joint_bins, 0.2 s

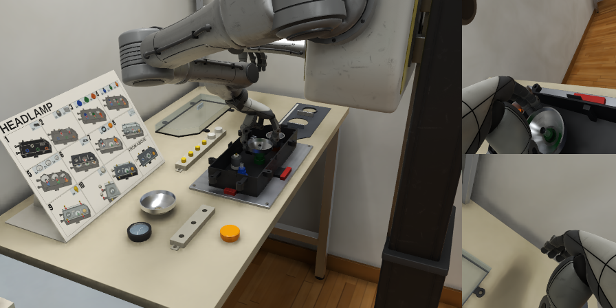R joints 12 48 -15 95 13 -103 101, 532 -601 143, 0 0 -100, 0 -100 0, 104, tips 8 -20 128, 25 123 129, 7 123 129, -11 124 125. L joints 71 1 -97 89 87 -38 -33, 347 -252 73, 0 0 -100, 62 78 0, 68, tips 12 -9 134, 26 -93 135, 7 -93 135, -11 -47 60. Torso joints 891. Base. Camera -113 905 694, 38 -80 -47, -90 -43 -1

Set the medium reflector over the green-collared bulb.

128 128 128 128 128 128 128 255 128 128 128 128 128 128 128 128 128 128 128 128 127 128 128 127 128 128 127 130 128 128 128 128 128 128 128 128 128 128 128 128 128 128 128 128
